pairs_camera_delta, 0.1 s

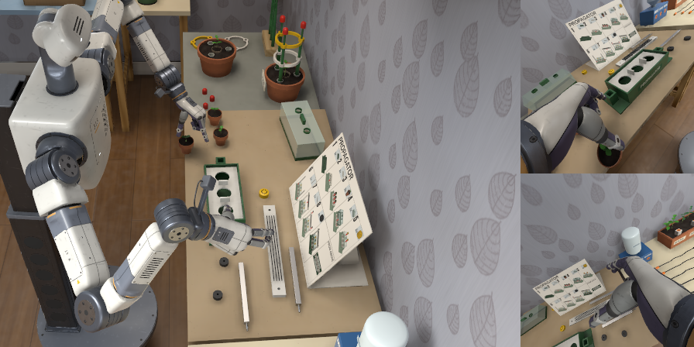R -29 114 1370, 27 -13 95, 84 52 -17, 96, tips 15 -12 123, 24 105 124, 6 106 125, -10 40 66, -21 39 60. L -239 -133 2083, -6 90 42, -95 -18 26, 64, tips 15 8 124, 15 -100 126, 6 -43 74, -10 -40 66, -21 -39 60. Camera 2295, 7 -70 -71

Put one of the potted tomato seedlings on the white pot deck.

R: position x=+0 y=+0 z=+0 thumb thumb_x=+0 thumb_y=+0 thumb_z=+0 index index_x=+0 index_y=+0 index_z=+0 middle middle_x=-1 middle_y=+0 middle_z=+0 ring ring_x=+0 ring_y=+0 ring_z=+0 little little_x=+0 little_y=+0 little_z=+0 | L: position x=-19 y=-14 z=+32 rotation rx=-3.4 ry=-10.8 rz=-3.7 grip=+1 thumb thumb_x=-1 thumb_y=+0 thumb_z=+0 index index_x=+0 index_y=-1 index_z=+0 middle middle_x=+0 middle_y=+0 middle_z=+0 ring ring_x=+0 ring_y=-1 ring_z=+0 little little_x=+0 little_y=+0 little_z=+0
